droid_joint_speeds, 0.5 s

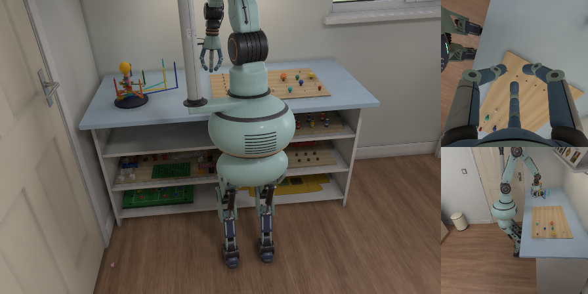R joints -13 14 129 10 37 10, 315 107 949, -12 11 -99, 99 -10 -13, 32, tips 0 -24 146, 21 12 146, -21 12 146. Torso joints 291. Base. Camera -1275 254 1536, 84 -9 -54, -14 -99 -5

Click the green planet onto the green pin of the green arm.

[0.65, 0.18, -0.17, -0.07, -0.05, -0.16, 0.77, 0.000, 0.000, 0.000, 0.000, 0.000, 0.000, 0.000, 0.000, 0.000, 0.000, 0.000, 0.000, 0.000]
